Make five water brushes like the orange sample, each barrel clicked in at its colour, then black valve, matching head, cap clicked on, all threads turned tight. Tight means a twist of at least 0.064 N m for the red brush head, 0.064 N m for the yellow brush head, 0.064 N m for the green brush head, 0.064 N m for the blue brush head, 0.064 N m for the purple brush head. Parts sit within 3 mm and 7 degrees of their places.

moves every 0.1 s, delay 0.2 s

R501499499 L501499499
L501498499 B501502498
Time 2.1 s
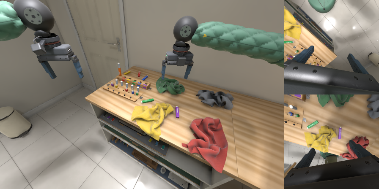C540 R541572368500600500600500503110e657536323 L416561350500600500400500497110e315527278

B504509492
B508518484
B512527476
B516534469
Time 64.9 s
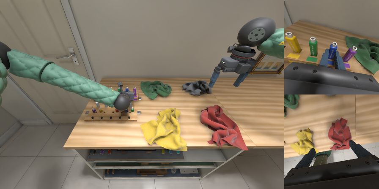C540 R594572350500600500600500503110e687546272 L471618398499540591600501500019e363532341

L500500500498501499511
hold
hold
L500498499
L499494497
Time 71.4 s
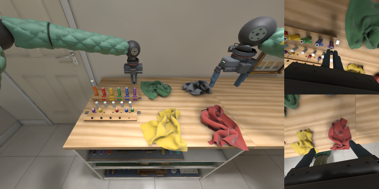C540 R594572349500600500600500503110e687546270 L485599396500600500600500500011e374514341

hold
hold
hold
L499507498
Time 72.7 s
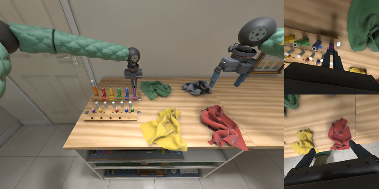C540 R594572349500600500600500503110e687546270 L485608396500600500600500500011e375518343

hold
hold
L499498499
L499492498
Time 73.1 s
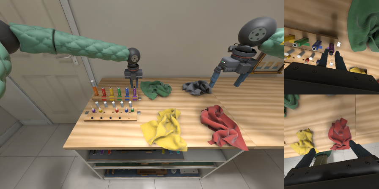C540 R594572349500600500600500503110e687546270 L485608396500600500600500500023e375518343

L498483496
L495480488
L489485475e489493491
L482494462e482494487
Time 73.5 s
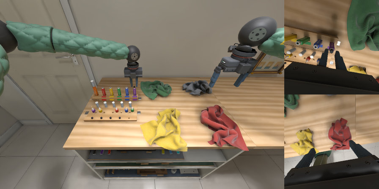C540 R594572349500600500600500503110e687546270 L485604395500600500600500500023e374517342

L479502454e477499485
L478509451e476503485
L478515450
L479518452
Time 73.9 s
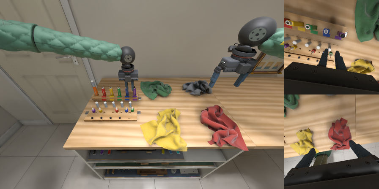C540 R594572349500600500600500503110e687546270 L478603380500600501600500500023e366513336

L479521453e480511488
L480524455e481511489
L481527457e485515492
L485528466e488517496
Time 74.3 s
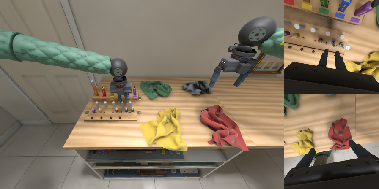C540 R594572350500600500600500503110e688546270 L469611360500600501600500500023e355516329

L491525480e496515502
L496518491
L498509497
hold
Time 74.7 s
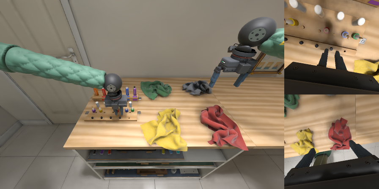C540 R594572350500600500600500503110e688547271 L464623349500600500600500500023e349521326

hold
hold
L499506499
L499514500
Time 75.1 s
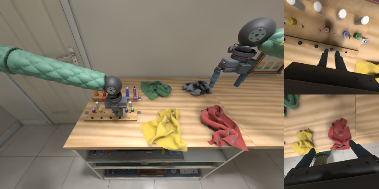C540 R594573350500600500600500503110e688546270 L464625348500600500600500500023e349523326

L499515500
L499512500
L499506499
hold
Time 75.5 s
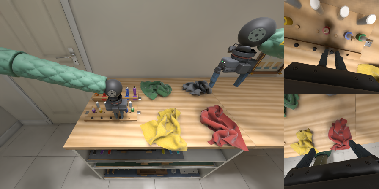C540 R594573350500600500600500503110e688546270 L464630349500600500600500500023e349526327

hold
L499499499500501500478
hold
hold
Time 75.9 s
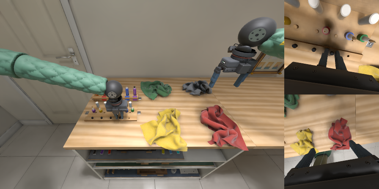C540 R594573350500600500600500503110e688546270 L464631348500600500600500500023e349527328

hold
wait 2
L499489500
L499477503e502487497
L501468513
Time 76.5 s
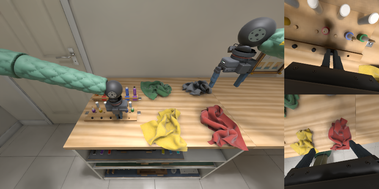C540 R594573350500600500600500503110e688546271 L464631349500600500600500499011e349527328

L504465524
L505466534
L505469540e513489507
L506472542e517490510
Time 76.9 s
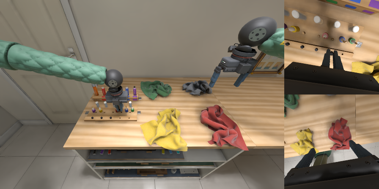C540 R594572350500600500600500503110e688546271 L465618356500600500600500499011e350521326

L506473543e517492511
L506475544e518494512
L506477544
L506480543
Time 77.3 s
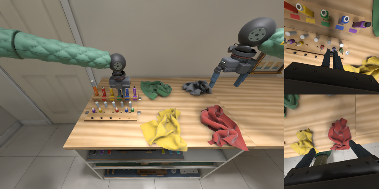C540 R594572350500600500600500503110e688546270 L468606374500600500600500499011e354516328

L506484541e521501516
L504491533e519501514
L502496522
L500499511
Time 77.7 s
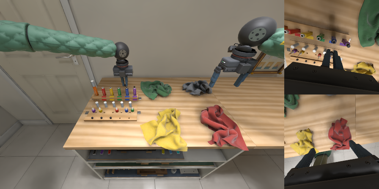C540 R594572349500600500600500503110e687546270 L471599392500600500600500499011e361514333

hold
hold
hold
hold
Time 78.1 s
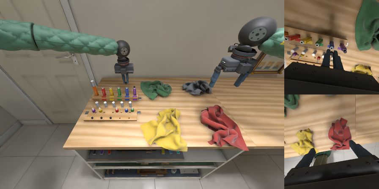C540 R594572349500600500600500503110e687546270 L471599397500600500600500499011e364514335

hold
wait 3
L499508499500499500500
L499516500
L499517500
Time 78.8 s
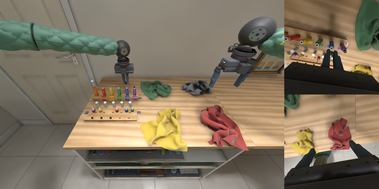C540 R594572349500600500600500503110e687546270 L471599397500600500600500499011e364514335

L499512500
L500509499e506505506
L500507498
L499503498
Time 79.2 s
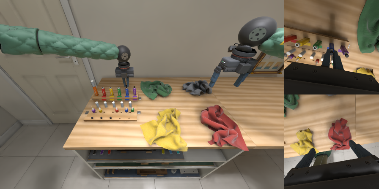C540 R594572349500600500600500503110e687546270 L471606397500600500600500500011e364518336

L499500499
hold
hold
L499500499500500500512
hold
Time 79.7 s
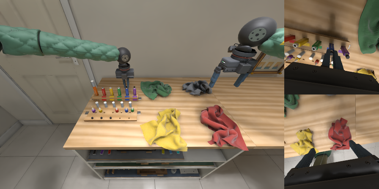C540 R594572349500600500600500503110e687546270 L471608397500600500600500500011e365518337

hold
hold
hold
hold
L499492498
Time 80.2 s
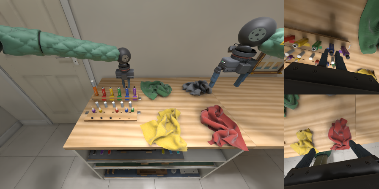C540 R594572349500600500600500503110e687546270 L471608397500600500600500500023e365518337

L498483497
L494480488
L488485474e488494489
L482494461e481496484
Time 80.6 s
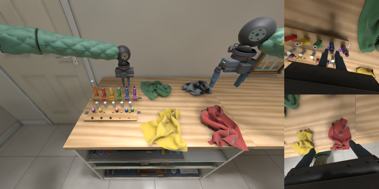C540 R594572349500600500600500503110e687546270 L471604396500600500600500500023e364517336

L479503454e477501482
L478510451e474506481
L478514451e476509482
L479518451e476510482
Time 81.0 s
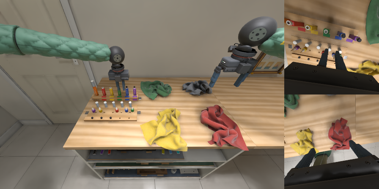C540 R594572349500600500600500503110e687546270 L464603380500600500600500500023e355514328

L480520452e478512483
L480524454e478515484
L481527458e482517487
L485528467e487517492
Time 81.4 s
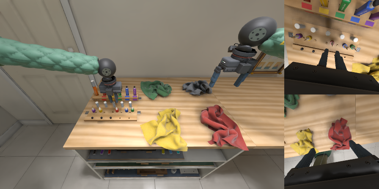C540 R594572350500600500600500503110e688546270 L456611360500600500600500500023e344518319

L490526479e494516499
L496518491e500511504
L499509496
hold
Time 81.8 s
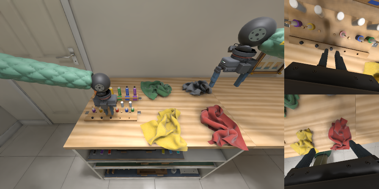C540 R594572350500600500600500503110e688547271 L451623349500600500600500500023e337524315

hold
hold
hold
hold
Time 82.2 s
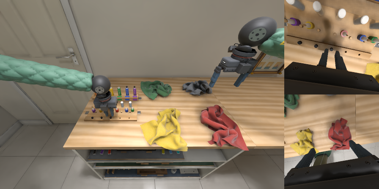C540 R594572350500600500600500503110e688546270 L450624348500600500600500500023e337525315

L499507499
L499514498
L499516497
L499511498
L499507498
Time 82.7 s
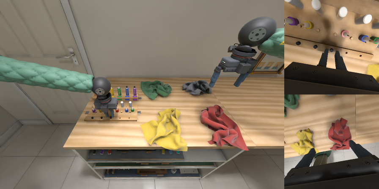C540 R594572350500600500600500503110e688546271 L450627348500600500600500500023e337527316

hold
hold
L500499499500500500478
hold
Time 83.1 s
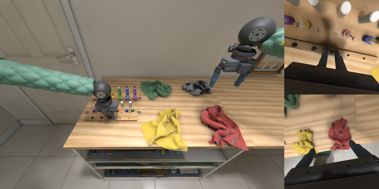C540 R594572350500600500600500503110e688546270 L450631348500600500600500500023e337529317

hold
hold
hold
hold
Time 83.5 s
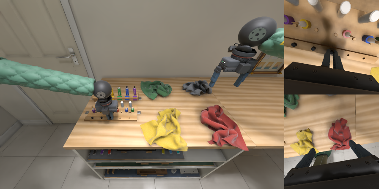C540 R594572350500600500600500503110e688546271 L451631348500600500600500500011e338529317

L499488500
L499477503e500489497
L501469514e503483499
L503465526
L505467534
L505469540
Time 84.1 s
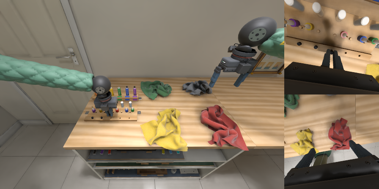C540 R594572350500600500600500503110e688546271 L451623350500600500600500500011e338525315

L505472543e516489513
L505473544e519489515
L506475545e520491517
L506478545e520495518
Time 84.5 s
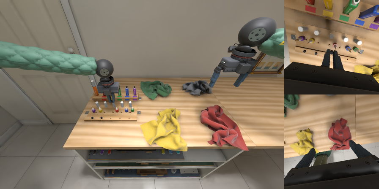C540 R594572350500600500600500503110e688546271 L453610366500600499600500500011e342519318

L505480545e522497519
L505484542e521498518
L504490534e519501517
L502497521e514503513
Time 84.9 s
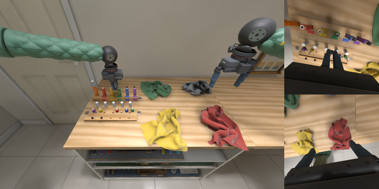C540 R594572350500600500600500503110e688546270 L456601386500600499600500500011e350516324

L500500510
hold
hold
hold
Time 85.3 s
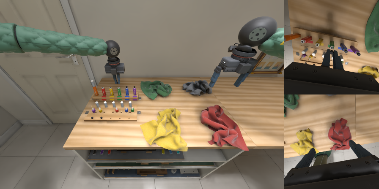C540 R594572349500600500600500503110e687546270 L457599396500600500600500500011e354515328

hold
hold
hold
hold
hold
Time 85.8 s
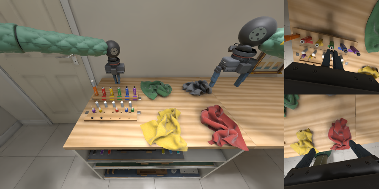C540 R594572349500600500600500503110e688546270 L457599396500600500600500500011e354515328

L499507499
L499515498
L499517498
L499511499
L499509498
L500508498e504504505
